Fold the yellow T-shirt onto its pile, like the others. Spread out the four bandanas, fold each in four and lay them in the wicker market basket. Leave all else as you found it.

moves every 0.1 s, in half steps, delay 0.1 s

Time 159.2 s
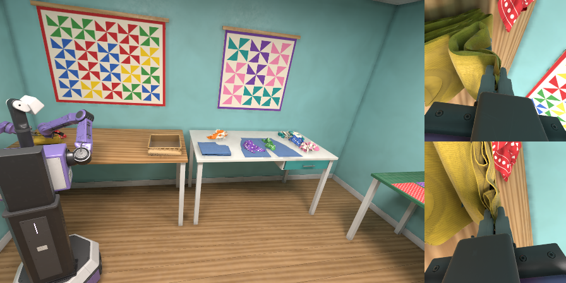C523 R188678645462555574492418557007e288621597 L159678641515556582492418557008e135638515

R492452543489498499500 L492452541491500498500
R491452546489498499500 L492452543489500499500
R491452546489498499500 L491452546489500499500
R491454548489500499500 L491452546489498499500
R491456548489500499500 L491456548489498499500
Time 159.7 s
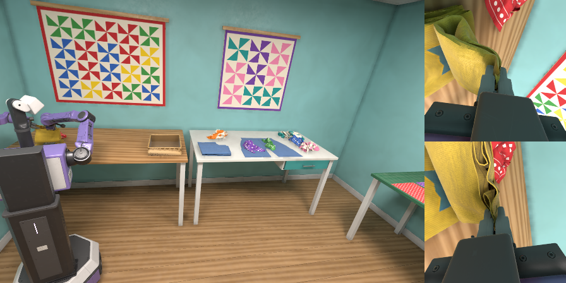C523 R186668654462561569490423563007e289623599 L157668649516561577491423563008e139637523

R490458548489500499500 L491456548489498499500
R492464543490500501500 L492464543491500498500
R493470539492500500500 L493470539492500500500
R495478528494500500500 L493476531494500500500
R495482522 L495482522
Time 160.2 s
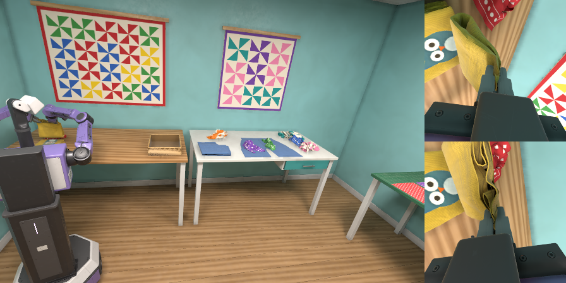C523 R184659665463568564489429569007e283627600 L156659660517567572489428569008e153638539

R497490511498500500500 L497490511
hold
hold
hold
L500500500498500500500
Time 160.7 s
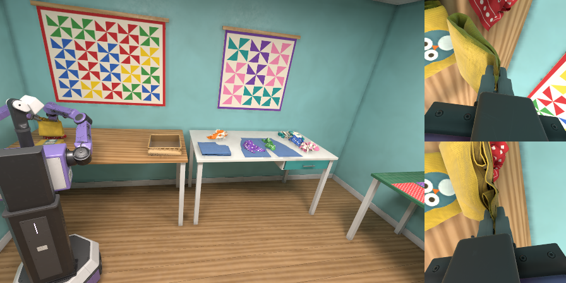C523 R184658667462568563489430570007e282628600 L155657662517568572489429570008e155638542

hold
hold
hold
hold
hold
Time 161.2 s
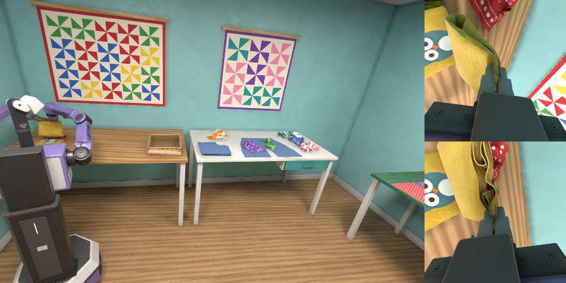C523 R184658667462568563490430570007e282628600 L155657662516568571489430570008e156638542

hold
hold
hold
hold
hold
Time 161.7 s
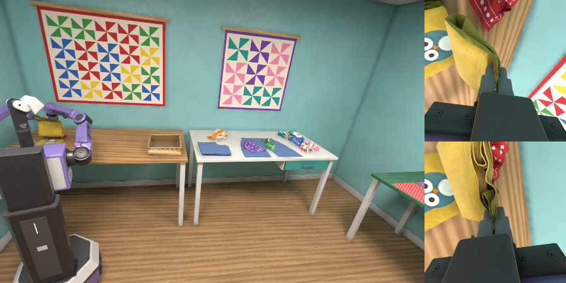C523 R184658667462568563490430570007e282628600 L155657662516568571489430570008e156638542

hold
hold
hold
hold
hold
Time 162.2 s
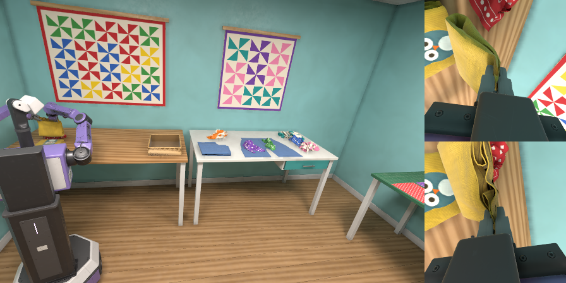C523 R184658667462568563490430570007e282628600 L155657662516568571489430570008e156638542

hold
hold
hold
hold
hold
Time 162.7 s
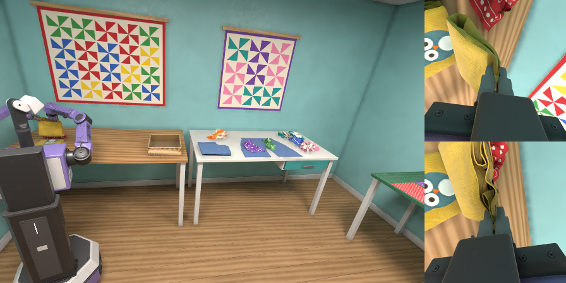C523 R184658667462568563490430570007e282628600 L155657662516568571489430570008e156638542

hold
hold
hold
hold
hold
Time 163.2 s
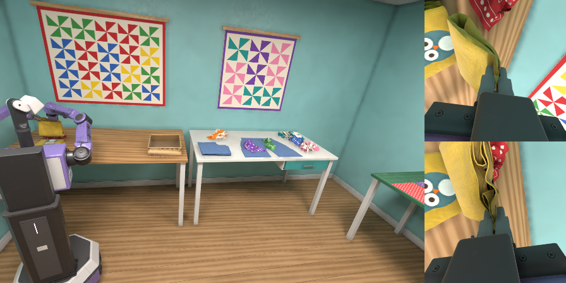C523 R184658667462568563490430570007e282628600 L155657662516568571489430570008e156638542

hold
hold
hold
hold
hold
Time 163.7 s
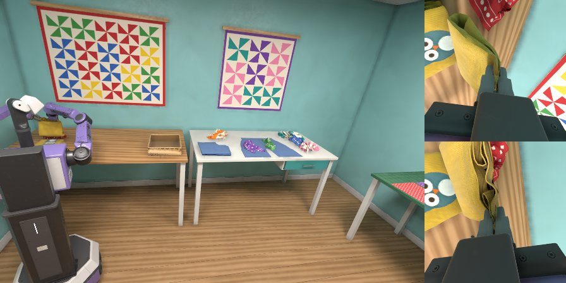C523 R184658667462568563490430570007e282628600 L155657662516568571489430570008e156638542

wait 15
R500502506 L501502504
R499506511502500500500 L500506508502500500500
R498512517504500499500e498514507 L500516515506500499500
R496522517508498500500 L498524517508500500500
R497534513 L497534513
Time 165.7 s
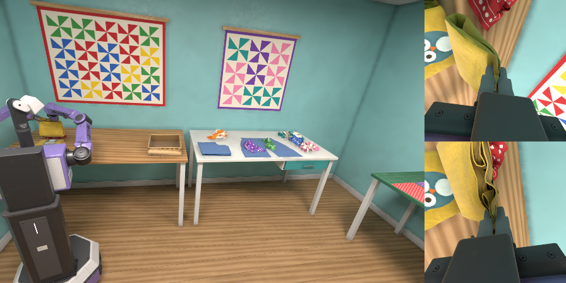C523 R184659669463567564489429569007e281629600 L155659664517567572489428569008e156639543

R499544504506500500500 L500542506506500500500
R503548495507500502500 L501548496506500500500
R503546487509500502500 L503548487506500500500
R504542476 L504542474506500500500
R506536467506500500500e516490500 L506538467506500500500
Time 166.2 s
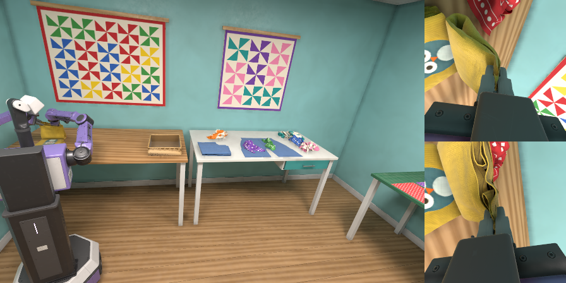C523 R183669668461563568490424564007e283630602 L155670664516563576489424565008e149643538

R509532461506500500500e518488498 L508532459507500502500
R510528456506500500500 L510528456507502502500
R509526454506500500500 L509526454506502500500e467488451
R509526454504500501500 L509526454e472488454
R509526454504500501500 L509526454504500501500
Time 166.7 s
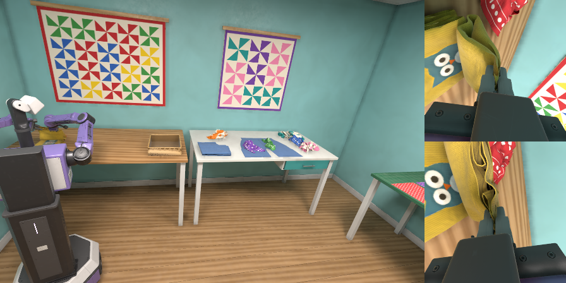C523 R185675660461559570490421561007e286627601 L157675656516559579490421561008e141642529

R510528456504500501500 L510528456504500501500
R510528458506500500500 L510530458507500502500
R508530459508500500500 L508530459506500500500
R509532461508500500500e496496493 L508532459507500502500
R507532461509500502500e495498495 L507532461509500502500
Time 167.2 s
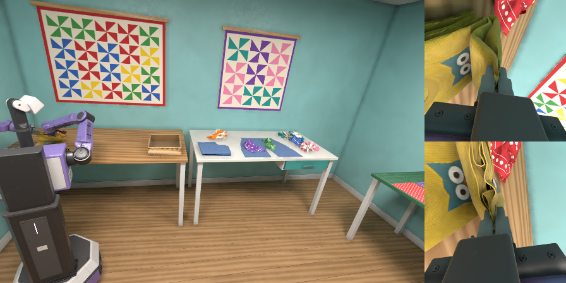C523 R187682651461555573491418557007e287623599 L158682646515555582491418557008e136640520

R507534461507500502500e493500496 L507534461509500502500
R507534461507502502500e488496493 L509532461508500500500
R508532459506502500500e486496493 L508532459506500500500
R508530459508500500500 L508532459506502500500
R508530459508500500500 L508532459509502502500
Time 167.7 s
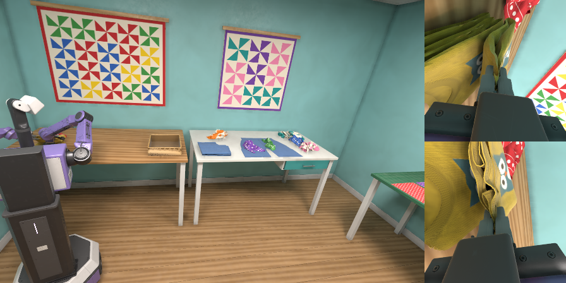C523 R189689642460551577492415552007e285623597 L160689637514550585491415552008e134638513

R506530459511500501500 L510532458509502502500
R506528457511500501500 L508528457511500501500
R508526457511500501500 L506524457511500501500
R509522461509500502500 L505522462511500501500
R506520467509500502500 L506518467509500502500
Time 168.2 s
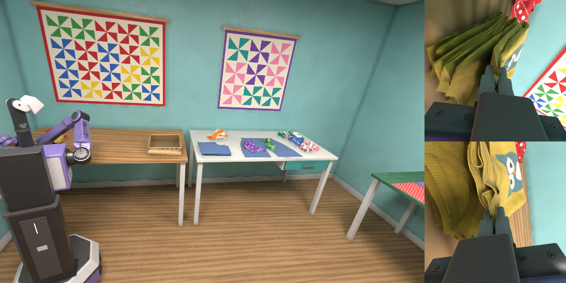C523 R190695633460544580492411546007e281622595 L162696628514544588492411546008e127648504

R504514474 L504514476507500502500
R503512481504500501500 L503510481504500501500
hold
hold
hold
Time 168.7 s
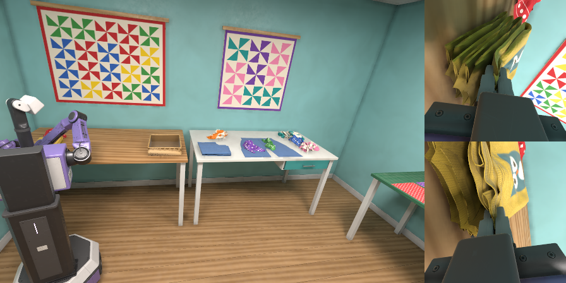C523 R191698628459541582493410542007e277622593 L162698623514541590493410542008e125655498

hold
L500500500502500501500
R500498500500500500510 L500498500502500501510
R500494502 L500494502
R499488504500500500518 L499492504500500500514
R500488506e509500504 L500490506
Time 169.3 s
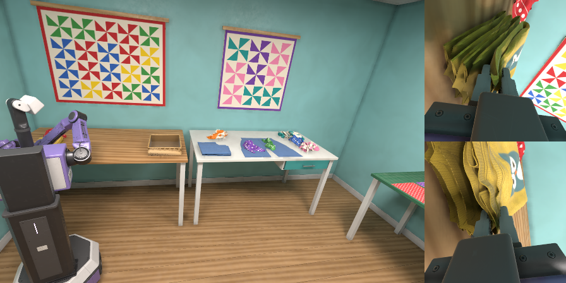C523 R191697628459541582493409542027e277622593 L162697623514540591494409541027e125656498

R498492507500500500500 L498492507
R499494504 L499492504
hold
hold
hold
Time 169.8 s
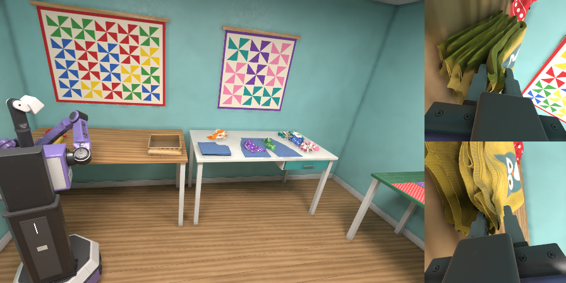C523 R191696629459541582493409542028e279622593 L162696624514540590493409542027e125654498

hold
R501500496 L503500495
R503500489 L503500489
R503500481 L503500481
R506500474 L504498474
R506500467 L506500467
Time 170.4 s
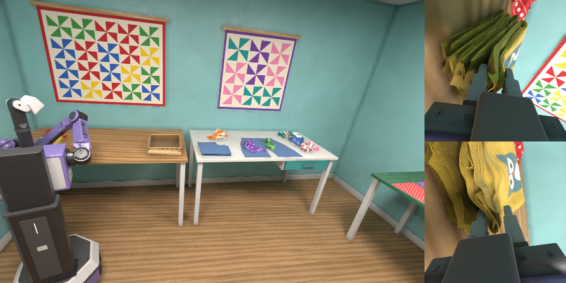C523 R191696627459541582493409542028e278621593 L163696622514540590494409541027e125655497

R509500461 L509500463
R508498459 L510500458
R508498457 L510498458
R507498461e495492489 L507498461
R508498467e496494491 L506498467
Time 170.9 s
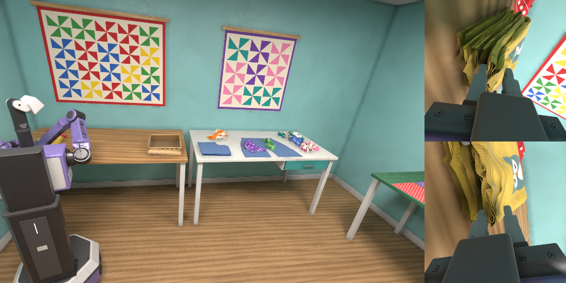C523 R193696618459541582493409542028e277618589 L164696614514540591493409541027e124656489

R506498476e499496494 L506498476
R504498483 L504498483
hold
L501500496
hold
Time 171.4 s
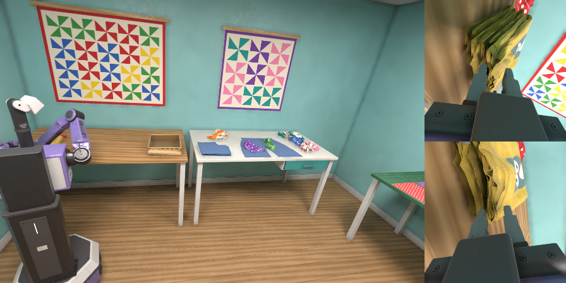C523 R194695614459541582493409542028e276617588 L165695609514540590493409541027e124657484

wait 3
R500492500e500492500 L500492500e500492500
R500480500e500480500 L500478500e500480500
R500462500e500462500 L500462500e500462500
R502446500e502450500 L500446500e500450500
R502434500e505440497 L500434500e502440500
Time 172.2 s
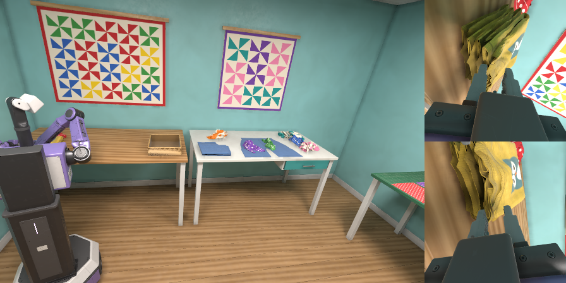C523 R194692614459541582493409542028e276614588 L165692609514540590493409542027e124654484

R502438500e503442497 L500438500e500442500
R500442500e501444498 L500442500e500444500
R500448498e498448500 L500450500e500448500
R498446500e500448500 L500448500e500448500
R500448500e500448500 L500448500e500448500
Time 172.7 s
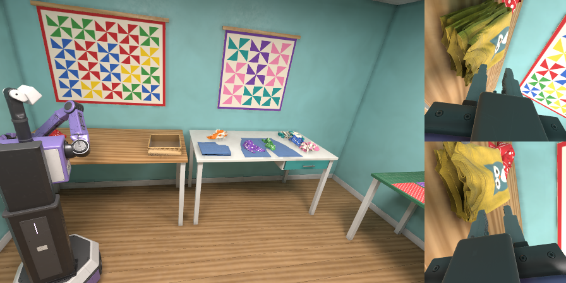C523 R194679614459541582493409542028e277602587 L165679609514540590493409541027e124642484

R500448500e500448500 L502448500e500448500
R502448500e500448500 L500448500e500448500
R500450500e498450500 L500450500e500450500
R500460500e494454501 L500458500e499454502
R500474500e492468502 L500474500e499466502
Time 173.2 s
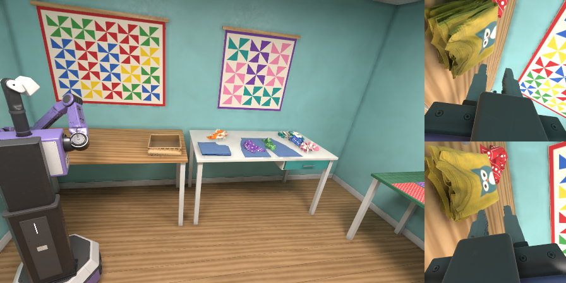C523 R194667614459541582493409542028e277590587 L165668609514540590493409542027e124630484

L500488500e501482504
Le500496502
hold
hold
hold
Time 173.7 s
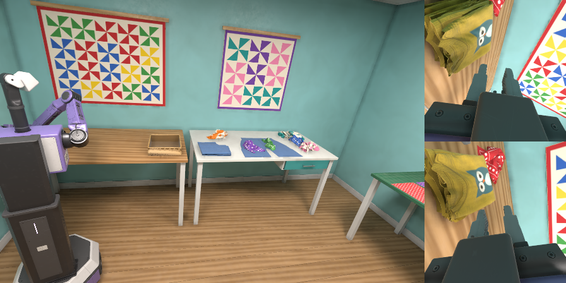C523 R194664614459541582493409542028e276586588 L165664609514540590493409542027e124626484

R503498503496502501500 L500498502497502503500
R504496507492506500500 L501496504493504506503
R509494512488510501500 L502492508488506511500
R512492515484512502503 L502492510483508515504
R517490518478516503500 L503490514478512520500
